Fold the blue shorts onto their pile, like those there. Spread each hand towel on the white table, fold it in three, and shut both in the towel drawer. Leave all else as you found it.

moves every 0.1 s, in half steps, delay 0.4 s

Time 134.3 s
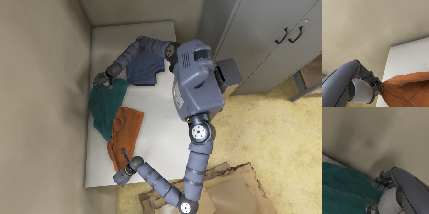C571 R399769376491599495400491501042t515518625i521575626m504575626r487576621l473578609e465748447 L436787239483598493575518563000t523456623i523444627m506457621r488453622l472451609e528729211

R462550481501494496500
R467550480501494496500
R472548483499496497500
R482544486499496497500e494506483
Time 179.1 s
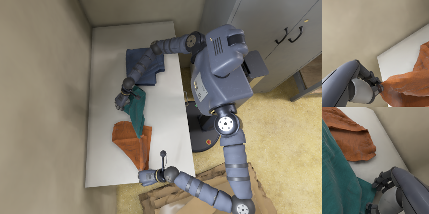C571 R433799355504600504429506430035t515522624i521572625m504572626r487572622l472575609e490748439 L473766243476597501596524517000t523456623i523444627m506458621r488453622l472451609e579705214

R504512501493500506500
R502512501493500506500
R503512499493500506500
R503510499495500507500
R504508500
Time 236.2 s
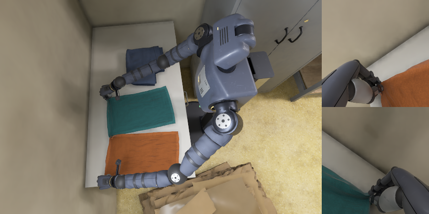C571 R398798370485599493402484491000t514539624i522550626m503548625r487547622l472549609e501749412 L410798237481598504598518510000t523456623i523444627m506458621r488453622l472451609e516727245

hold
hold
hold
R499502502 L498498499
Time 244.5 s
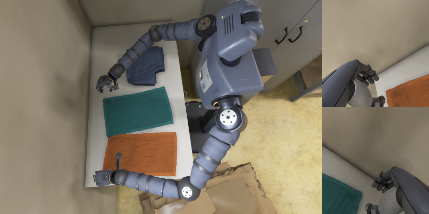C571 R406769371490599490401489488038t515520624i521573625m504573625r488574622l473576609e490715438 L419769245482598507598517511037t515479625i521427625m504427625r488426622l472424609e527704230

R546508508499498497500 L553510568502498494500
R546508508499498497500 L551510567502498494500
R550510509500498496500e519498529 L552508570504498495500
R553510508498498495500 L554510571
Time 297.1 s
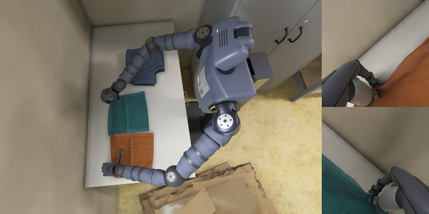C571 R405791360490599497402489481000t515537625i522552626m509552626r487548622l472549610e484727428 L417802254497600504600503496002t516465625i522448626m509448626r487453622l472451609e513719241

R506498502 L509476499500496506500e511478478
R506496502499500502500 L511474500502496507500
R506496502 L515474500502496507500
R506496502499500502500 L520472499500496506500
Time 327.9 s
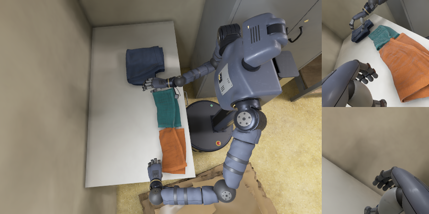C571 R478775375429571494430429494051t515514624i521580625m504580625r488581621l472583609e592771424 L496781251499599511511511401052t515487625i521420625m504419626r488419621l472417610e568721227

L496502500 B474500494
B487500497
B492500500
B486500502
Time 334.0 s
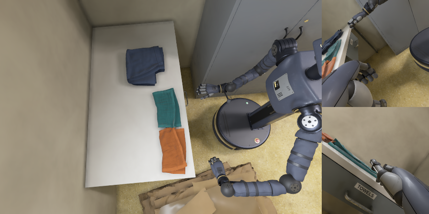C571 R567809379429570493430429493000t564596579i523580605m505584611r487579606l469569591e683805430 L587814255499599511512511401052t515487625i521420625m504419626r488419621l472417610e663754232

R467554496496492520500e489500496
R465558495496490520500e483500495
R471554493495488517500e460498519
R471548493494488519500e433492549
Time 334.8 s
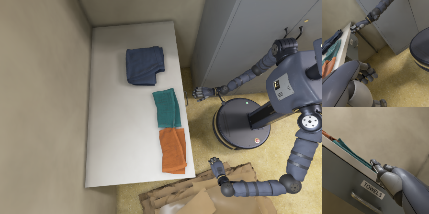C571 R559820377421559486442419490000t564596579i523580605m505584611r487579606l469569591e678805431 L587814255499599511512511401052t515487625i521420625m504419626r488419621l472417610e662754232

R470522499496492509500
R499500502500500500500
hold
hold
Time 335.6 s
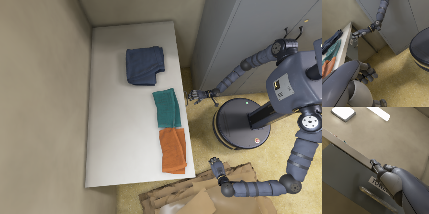C571 R551829376413544476458410488000t564596579i523580605m505584611r487579606l469569591e659801439 L587814255499599511512511401052t515487625i521420625m504419626r488419621l472417610e663754232

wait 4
Re509504493
Re521510480
Re529514471
Re530512467
Re526510467
Re523508470
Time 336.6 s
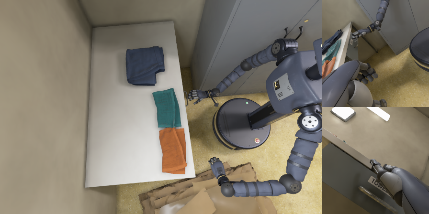C571 R551829376413544477458410488000t564596579i523580605m505584611r487579606l469569591e659802439 L587814255499599511512511401052t515487625i521420625m504419626r488419621l472417610e663754232

hold
hold
hold
R500500500 B500500501
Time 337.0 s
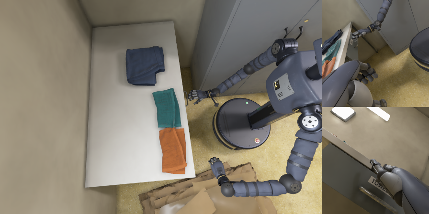C571 R551829376413544477458410488000t564596579i523580605m505584611r487579606l469569591e665804432 L587814255499599511512511401052t515487625i521420625m504419626r488419621l472417610e662754232

B500500507
B500500517
B500500529
R501498498 L503500497 B500500539
B500500548
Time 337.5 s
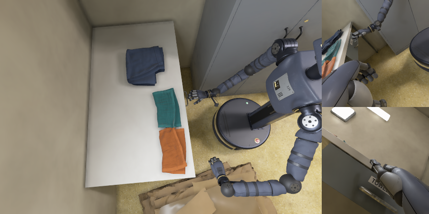C571 R551829376413544476458410488000t564596579i523580605m505584611r487579606l469569591e667805430 L587814255499599511513511401052t515487625i521420625m504419626r488419621l472417610e663754232

R501500498 B500500556
R501500498 B500500563
B500500570
L503500499 B500500575
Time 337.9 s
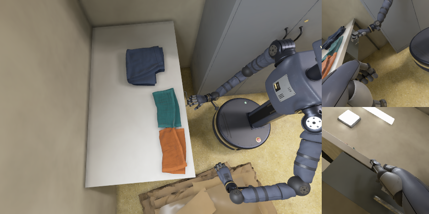C571 R550829362416544468459410484000t564596579i523580605m505584611r487579606l469569591e661805428 L598814244498599510522511403052t515487625i521420625m504419626r488419621l472417610e673754230

R501500498 B500500578
B500500579
B500500580
B500500580
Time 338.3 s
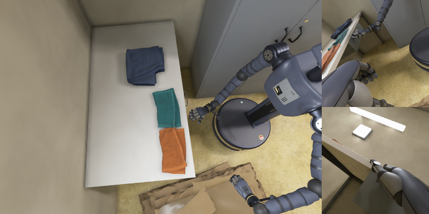C571 R553829332424544453463410476000t564596579i523580605m505584611r487579606l469569591e650805419 L623814227496599510540511409052t515487625i521420625m504419626r488419621l472417610e698754227

B500500578
B500500573
B500500568
B500500561
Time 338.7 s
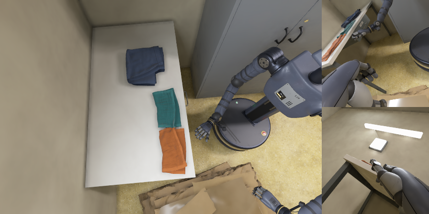C571 R565829298437544436470410468000t564596579i523580605m505584611r487579606l469569591e638805406 L657815213494599509561511421052t515487625i521420625m504419626r488419621l472417610e730754231

R499500502 B500500554
L498498499 B500500544
B500500535
R497500501 L496500500 B500500525
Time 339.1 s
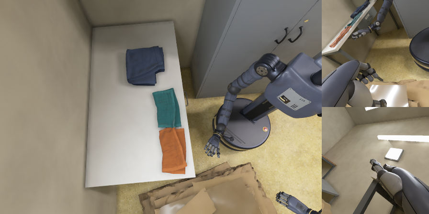C571 R582829271452544424477410462000t564596579i523580605m505584611r487579606l469569591e630805391 L691815207492599507576511436052t515487625i521420625m504419626r488419621l472417610e758754241

B500500515
R497500503 L497500501 B503500505
B513500500
B529500499
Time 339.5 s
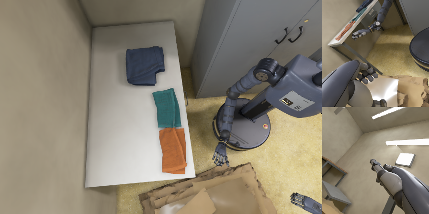C571 R594829257462544419482410460000t564596579i523580605m505584611r487579606l469569591e627805382 L710814207491599506583511446052t515487625i521420625m504419626r488419621l472417610e775754250

B543500499
B550500499
L497502497 B548500499
B538500500
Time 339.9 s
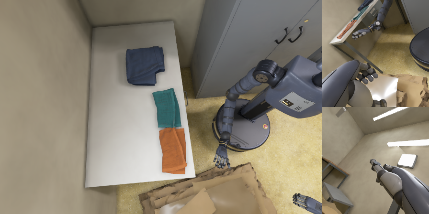C571 R594828254463544418483410460000t564596579i523580605m505584611r487579606l469569591e625805378 L711814205491599505584511447052t515487625i521420625m504419626r488419621l472417610e776754251

B523500500
hold
hold
hold
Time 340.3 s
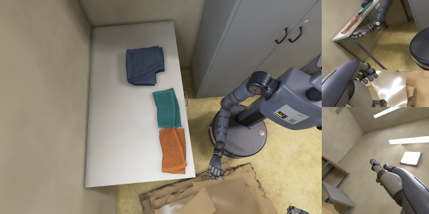C571 R582830236464544418482410459000t564596579i523580605m505584611r487579606l469569591e614805362 L698815187491599506584511447052t515487625i521420625m504419626r488419621l472417610e765754234

hold
hold
hold
hold
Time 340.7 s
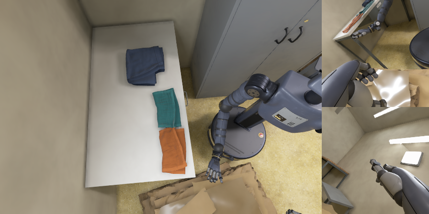C571 R580829233463544418483410460000t564596579i523580605m505584611r487579606l469569591e611805357 L697814185491599506584511447052t515487625i521420625m504419626r488419621l472417610e762754229

hold
R499502502
R495506502503502499500
R491514505507504498500
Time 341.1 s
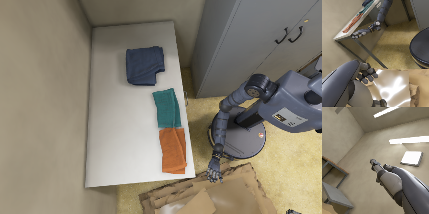C571 R580829233463544418483410459000t564596579i523580605m505584611r487579606l469569591e611805357 L697814185491599506584511447052t515487625i521420625m504419626r488419621l472417610e762754229

R488520508510506497500e501500503
R487528512512508498500e498500506
R483536515516508498500e500500506
R482544519521510495500e503500508
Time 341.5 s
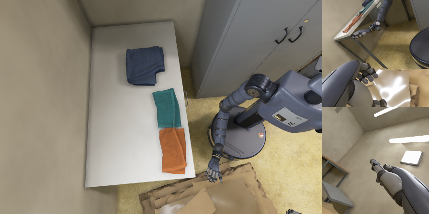C571 R579830234463545419482411458000t564596579i523580605m505584611r487579606l469569591e611805357 L697814185491599506584511447052t515487625i521420625m504419626r488419621l472417610e762754229

R482548523524510494500e503500508
R485554526524508494500e505500509
R488558530526506493500e506502511
R494562532529504492500e506502511
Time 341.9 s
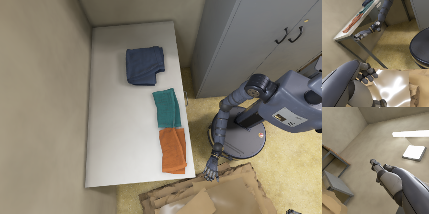C571 R576837237460554426477416451000t564596579i523580605m505584611r487579606l469569591e611805358 L697814185491599506584511447052t515487625i521420625m504419626r488419621l472417610e762754229

R498562533528500489500e506500511
R504562534528498489500e508500512
R510560534526494489500e508500512
R516556534523492490500e507500514
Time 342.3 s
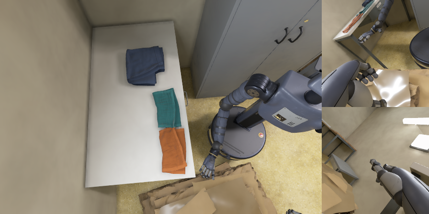C571 R573850243459569440470428437000t564596579i523580605m505584611r487579606l469569591e612805360 L697814185491599506584511447052t515487625i521420625m504419626r488419621l472417610e762754229

R519550533520488488500e507500514
R522544530517486490500e507500514
R524534527513486490500e506500513
R525528525507486492500e503500514
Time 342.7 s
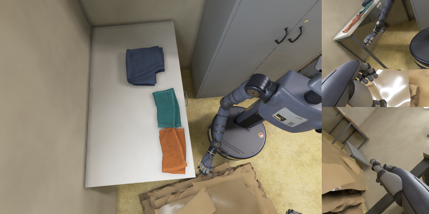C571 R575863251467582454467444424000t564596579i523580605m505584611r487579606l469569591e613805363 L697814185491599506584511447052t515487625i521420625m504419626r488419621l472417610e762754229

R520520521502488494500e503498514
R516512519498490495500e504498512
R512506518495490496500e506498513
R507504516494492500500e506500513
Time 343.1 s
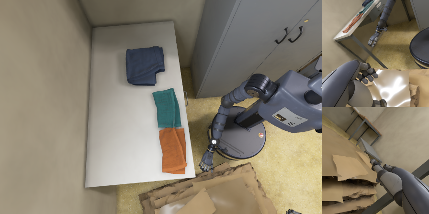C571 R580872257477589461471456415000t564596579i523580605m505584611r487579606l469569591e615805366 L697814185491599506584511447052t515487625i521420625m504419626r488419621l472417610e762754229

R499498513491496501500e504500512
R495494513490498503500e504498512
R490494513490502504500e504498510
R489494513490504504500e505500509
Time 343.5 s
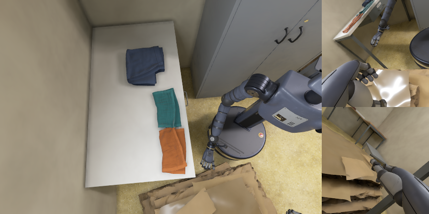C571 R584875261483589458477455414000t564596579i523580605m505584611r487579606l469569591e616804369 L697814185491599506584511447052t515487625i521420625m504419626r488419621l472417610e762754229

R484494513491506505500e503500508
R484494513493506506500e503498508
R485494511495506507500e503500508
R485494511495506507500e502500505
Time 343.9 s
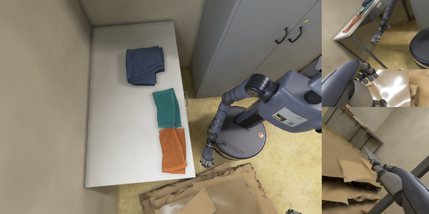C571 R582874264481585451478448418000t564596579i523580605m505584611r487579606l469569591e617804371 L697814185491599506584511447052t515487625i521420625m504419626r488419621l472417610e762754229

R486496509496506505500
R489498506
R494500504499502502500
R497498503499502502500
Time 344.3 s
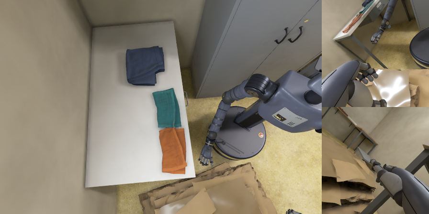C571 R579872266475582448477443421000t564596579i523580605m505584611r487579606l469569591e618804373 L697814185491599506584511447052t515487625i521420625m504419626r488419621l472417610e762754229

hold
hold
hold
B500500498
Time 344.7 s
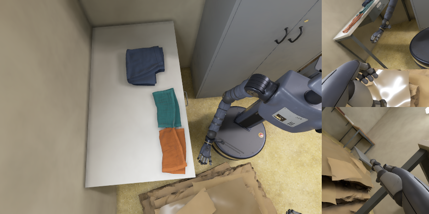C571 R577872268472580447476441423000t564596579i523580605m505584611r487579606l469569591e618804373 L697814185491599506584511447052t515487625i521420625m504419626r488419621l472417610e762754229

B500500492
B499500482
B498500470
R497500501 L497500501 B498500460
B498500451
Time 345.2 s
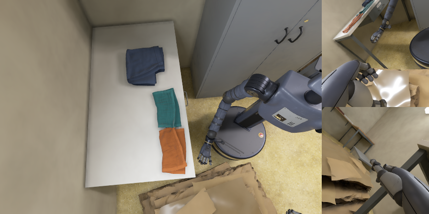C571 R576872268472580447476441423000t564596579i523580605m505584611r487579606l469569591e619804374 L696814185491599506584511447052t515487625i521420625m504419626r488419621l472417610e762754229

R499502502 B497500442
L498498499 B497500435
R499500502 L497498501 B497500429
B496500425
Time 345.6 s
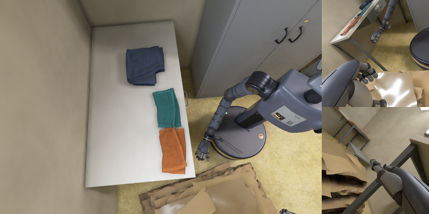C571 R571871277468580450470441425000t564596579i523580605m505584611r487579606l469569591e622804379 L684814185492599507580511441052t515487625i521420625m504419626r488419621l472417610e753754224

R499500502 B496500422
B496500420
B496500419
B496500420
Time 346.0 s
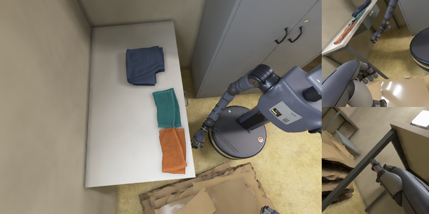C571 R562872301459580457456441432000t564596579i523580605m505584611r487579606l469569591e631804391 L656814188493599508567511427052t515487625i521420625m504419626r488419621l472417610e730754214

B496500424
B497500428
B497500434
B497500441
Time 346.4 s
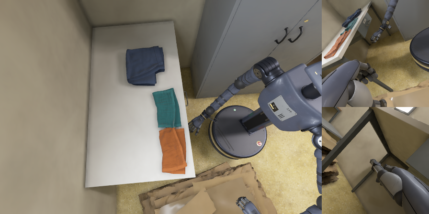C571 R557872332450580468442441444000t564596579i523580605m505584611r487579606l469569591e646804404 L621814201495599510548511413052t515487625i521420625m504419626r488419621l472417610e700754208

R501500498 B497500450
B498500459
L501500498 B498500468
R498500499 L501500498 B499500479
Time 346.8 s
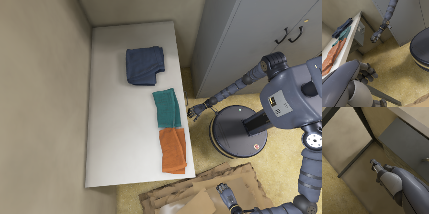C571 R560872361444580479431441458000t564596579i523580605m505584611r487579606l469569591e662804412 L594814219498599510528511405052t515487625i521420625m504419626r488419621l472417610e672754208

L503500499 B500500490
R499498497 L503500497
hold
hold
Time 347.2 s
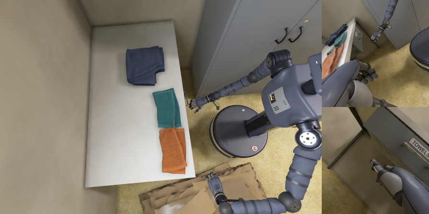C571 R564872377442580487426441467000t564596579i523580605m505584611r487579606l469569591e672804414 L579814232499599510515511402052t515487625i521420625m504419626r488419621l472417610e656754212

hold
hold
R500470500494500510500
R502440501487500521500
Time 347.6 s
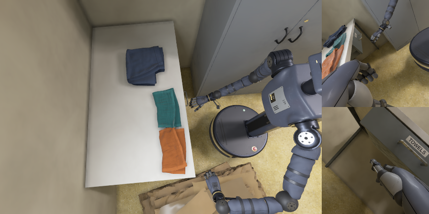C571 R564872379442580488425441469000t564596579i523580605m505584611r487579606l469569591e673804414 L578814234499599511513511401052t515487625i521420625m504419626r488419621l472417610e654754212

R502430501484500524500
R500434500484498524500
R496440500484498524500
R494442498484500524500
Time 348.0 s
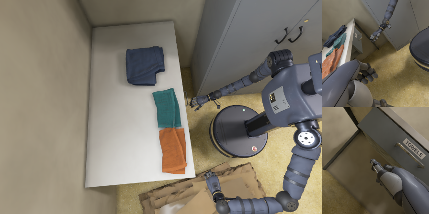C571 R564867379438577485429436471000t564596579i523580605m505584611r487579606l469569591e674804415 L578815234499599511514511402052t515487625i521420625m504419626r488419621l472417610e654754212

R494446498487500523500
R494450498487498521500
R490454498490496520500
R484456498493496519500
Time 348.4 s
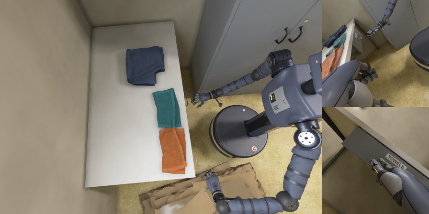C571 R564853379425562477441422478000t564596579i523580605m505584611r487579606l469569591e678802418 L578814234499599511514511402052t515487625i521420625m504419626r488419621l472417610e654754212

R477458497493496517500
R475462497494496515500
R474466496494496515500
R472470495494496515500
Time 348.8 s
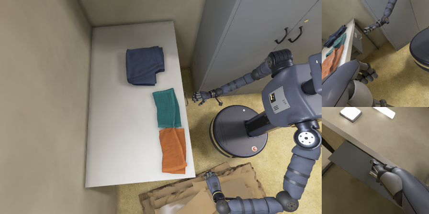C571 R562841378417548471455412484000t564596579i523580605m505584611r487579606l469569591e677802419 L578814234499599511514511402052t515487625i521420625m504419626r488419621l472417610e654754212

R482482497
R494494498
hold
hold
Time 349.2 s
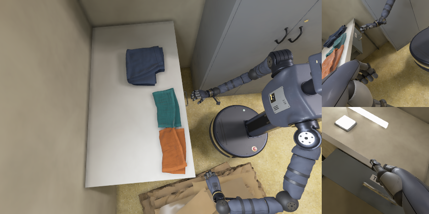C571 R556833377413537467466407487000t564596579i523580605m505584611r487579606l469569591e672803420 L578814234499599511514511401052t515487625i521420625m504419626r488419621l472417610e654754212

R479500498
R461502495
R457504494
R464508494
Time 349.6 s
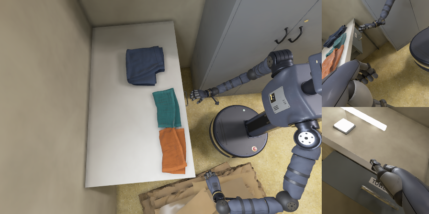C571 R554831376413535466468406488000t564596579i523580605m505584611r487579606l469569591e670803420 L578814234499599511514511401052t515487625i521420625m504419626r488419621l472417610e654754212

R472508495
R477510497
R484514498
R489516500
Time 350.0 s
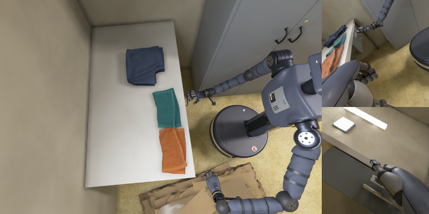C571 R547832376413535466468406488000t564596579i523580605m505584611r487579606l469569591e664803418 L578815234499599511514511401052t515487625i521420625m504419626r488419621l472417610e654754212

R496516500
R497514501
R498514499
R498516499
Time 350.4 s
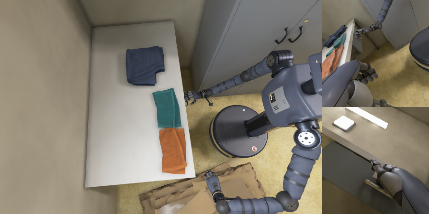C571 R543835375413535466468406488000t564596579i523580605m505584611r487579606l469569591e658804416 L578814234499599511514511401052t515487625i521420625m504419626r488419621l472417610e654754212

R500516500
R500514500
R500514500
R500514500
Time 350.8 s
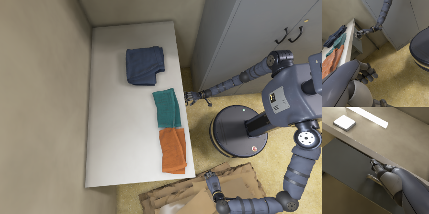C571 R542838375413535466468406488000t564596579i523580605m505584611r487579606l469569591e655804415 L578814234499599511514511401052t515487625i521420625m504419626r488419621l472417610e654754212

hold
Rl500499500
R502504501500500500500
hold
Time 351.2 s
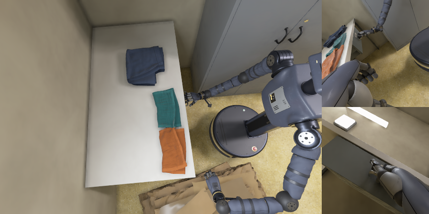C571 R542841375413534466468406488000t564596579i523580605m505584611r487579606l469569591e653804413 L578814234499599511514511401052t515487625i521420625m504419626r488419621l472417610e654754212

Rl500498499
R502502501
R506502502l500497499
R510502502
R514504501
R518504503l500498500
R522506504
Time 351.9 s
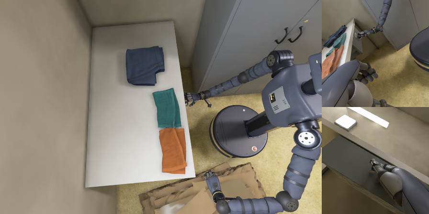C571 R542841375413535466468406487000t564596579i523580605m505584611r487579606l468569591e652803413 L578814234499599511514511402052t515487625i521420625m504419626r488419621l472417610e654754212

R528506505
R533504504
R535504505l501497499
R536506506 L499498502
